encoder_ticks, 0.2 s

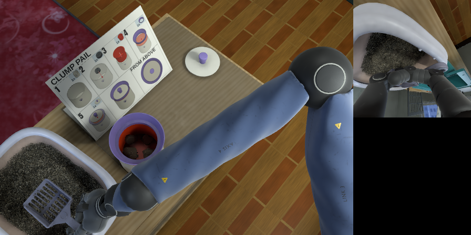R joints 125 26 -117 120 -37 -1 50, 713 116 180, 32 50 -80, -75 65 10, 0, tips 0 -2 164, 15 -26 119, -15 32 179. Torso joints 532. Base. Camera 444 -28 1173, 30 -26 -92, -65 -76 0
3469,2341,721,3418,1633,2034,2616,0,0,-2,164,15,-26,119,-15,32,179,532,0,0,2048

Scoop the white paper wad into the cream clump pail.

3470,2341,721,3418,1633,2033,2616,0,0,3,162,15,-26,118,-15,18,174,532,0,0,2048
